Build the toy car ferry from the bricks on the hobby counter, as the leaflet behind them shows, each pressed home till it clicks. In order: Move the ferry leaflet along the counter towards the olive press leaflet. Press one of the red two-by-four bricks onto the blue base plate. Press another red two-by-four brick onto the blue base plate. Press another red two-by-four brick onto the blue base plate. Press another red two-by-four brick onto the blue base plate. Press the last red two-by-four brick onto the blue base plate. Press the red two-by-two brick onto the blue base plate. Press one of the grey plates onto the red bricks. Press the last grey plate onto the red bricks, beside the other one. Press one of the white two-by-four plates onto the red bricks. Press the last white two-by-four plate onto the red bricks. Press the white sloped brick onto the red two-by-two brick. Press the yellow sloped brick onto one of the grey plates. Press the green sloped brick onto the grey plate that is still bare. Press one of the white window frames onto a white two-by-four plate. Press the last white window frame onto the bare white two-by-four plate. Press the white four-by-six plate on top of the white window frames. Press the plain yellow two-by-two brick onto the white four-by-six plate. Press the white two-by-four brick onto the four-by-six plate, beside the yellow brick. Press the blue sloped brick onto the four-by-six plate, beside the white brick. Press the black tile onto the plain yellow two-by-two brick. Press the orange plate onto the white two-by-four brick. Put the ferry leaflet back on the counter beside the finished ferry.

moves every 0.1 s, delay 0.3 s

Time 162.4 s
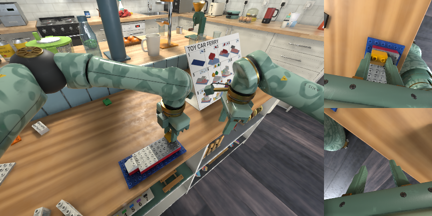C542 R556593325500600500509500600048e606551275 L508599319500600500555500416030e436532313 E510542

hold
L500503499
L500507499
L500510499
L500513499499500500500
L499512499
L499511499
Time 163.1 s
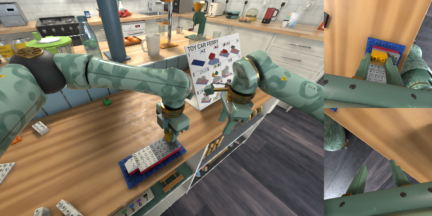C542 R556592326500600500509500600048e606551276 L508600319500600501555501416030e437533314 E510542

L499506499
L499501499
L500499499
L500497499
hold
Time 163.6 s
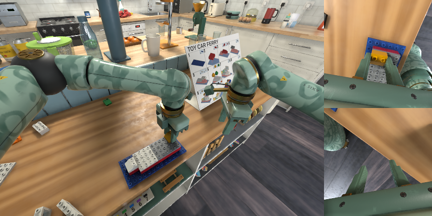C542 R556593325500600500509500600048e606551276 L507600319500600500555500416030e436533314 E510542

L500499499500500500510
L500500499500500500508
hold
L499499500
hold
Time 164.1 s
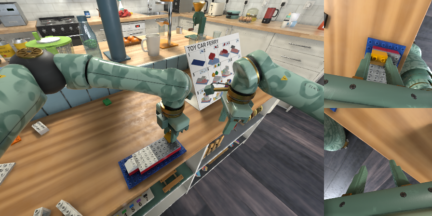C542 R556592325500600500509500600048e606551275 L508599319500600500555500416040e436532313 E510542

hold
hold
L500483499500499500500
L497467501500496500510e496482497
L484465511500489500500
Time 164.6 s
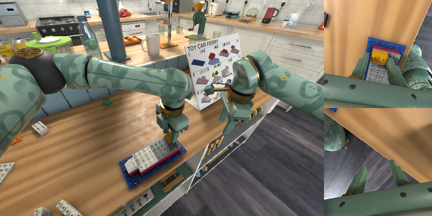C542 R556592325500600500509500600048e606551275 L507599319500600500555500416038e436532313 E510542

L469472523500481500500
L457483532500475500500
L453493535500472500500
L452499536500468500500
L453502535500466500500
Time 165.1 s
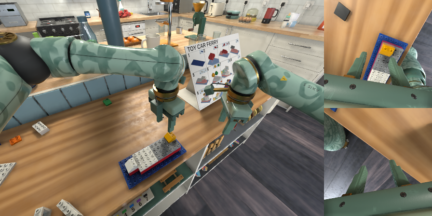C542 R556593326500600500509500600048e606551275 L498586326500600500571500429048e426524311 E510542

L453504535500465500500
L453504535500465501500
L453504535500464501500
L453504535501464500500
L452504535501465500500
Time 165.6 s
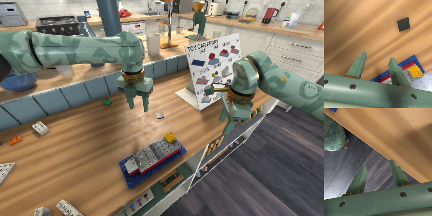C542 R556593325500600500509500600048e606551275 L473586346501600499599499483048e411524307 E510542

L452505535500466500500
L453506536500469500500
L454507535501472501500
L459510531501477501500
L465513526501483501500
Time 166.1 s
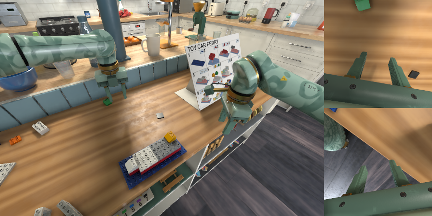C542 R556593326500600500509500600048e606551275 L448589365501600499588500547048e408527306 E510542

L476517518501490501500
L487518511501495500500
L495511505
hold
hold
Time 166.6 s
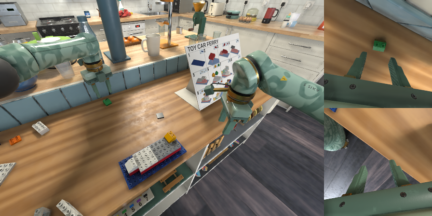C542 R556593325501600500509500600048e606551275 L429596379501600499568500573048e413534309 E510542

L501500499
hold
L501504499
L502511499500501501500
L502517499
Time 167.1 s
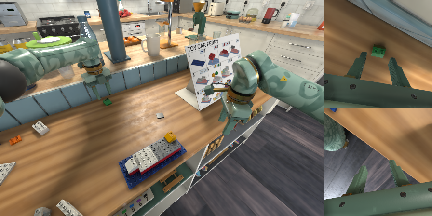C542 R556593326500600500509500600048e606551275 L429598380501600500568500574048e413535309 E510542

L501519499
L500516499
L500512499
L501507500
hold
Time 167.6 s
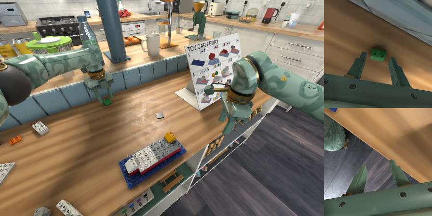C542 R556593325500600500509500600048e606551275 L429606379500600500568501573048e414539310 E510542

hold
L499499499501500500460
L499499499501500500460
L500499499500500500460
hold
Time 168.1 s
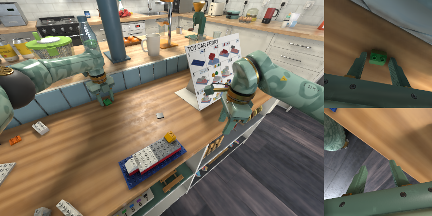C542 R556593325500600500509500600048e606551275 L430608379500600500568500573048e414540310 E510542

hold
hold
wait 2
L501483498500502500500
L505467495500506500500e494478497
L518463482500513500500
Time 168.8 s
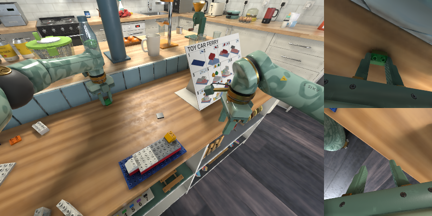C542 R556593325500600500509500600048e606551275 L429608379500600500568500573030e414540310 E510542

L531470469499520500500
L540478461499526500500
L543485458499529500500
L544490457499531500500
L545493457499533500500
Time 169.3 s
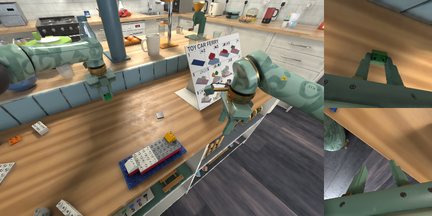C542 R556593325500600500509500600048e606551275 L439594370499600501583500555030e406528305 E510542

L546494457499536500500
L546494456498537500500
L546494456498537500500
L546494456499536499500
L546494456499535499500
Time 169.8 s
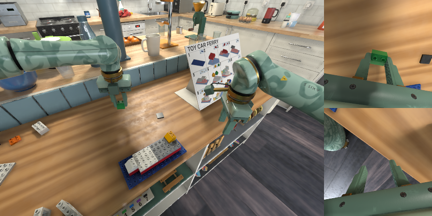C542 R556593325500600500509500600048e606551275 L462589348499600501600501498030e406525304 E510542

L545495457499534500500
L546496457499531500500
L545498457500528500500
L541501460500523500500
L536505465499517499500
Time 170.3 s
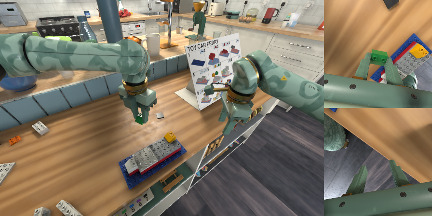C542 R556593325501600500509500600048e606551275 L486586325499600500579501438030e418523309 E510542

L525511476499511499500
L514515486
L506511494500502499500
hold
L500499499500500500500
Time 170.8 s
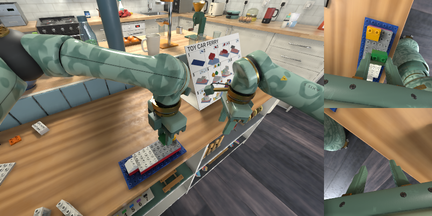C542 R556593325500600500509500600048e606551275 L504589308499600500554500416030e433525312 E510542

hold
hold
L500503501
L500508502
L500513501
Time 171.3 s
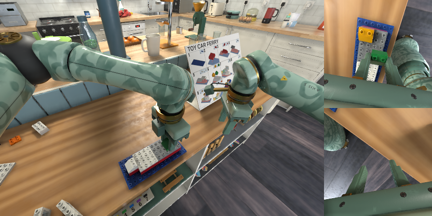C542 R556593325500600500509500600048e606551275 L505591307500600500554500416030e433525312 E510542

L500515500
L500512500
L500508500
L500504500
L500502499
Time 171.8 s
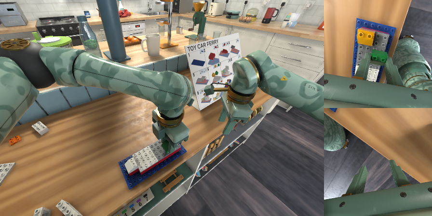C542 R556593325500600500509500600048e606551275 L505597307500600500554500416030e434530313 E510542

L500501500
L501501500
L500501501
L499501502
L498501501
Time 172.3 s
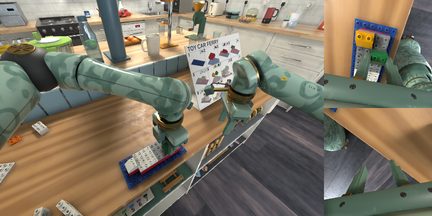C542 R556592325500600500509500600048e606551275 L505599308500600500554500416030e434531313 E510542

hold
hold
L500501499
hold
hold
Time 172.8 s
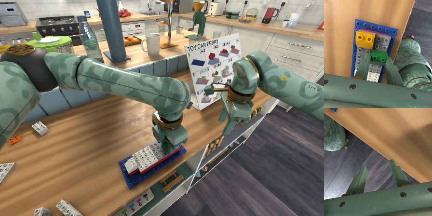C542 R556593325500600500509500600048e606551275 L505599308500600500554500416030e434531313 E510542

L500504499
L500508499
L500511499
L500513499
L500514499
L500513499
L500508499
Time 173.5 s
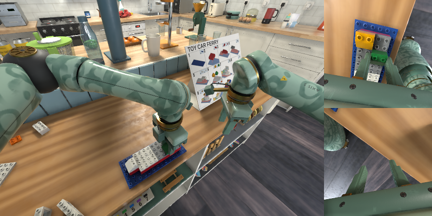C542 R556593326501600500509500600048e607551276 L505600309501600500554500416030e434532314 E510542

L500503498
L500500498
L500499499
L500499499
L500500499500500500510
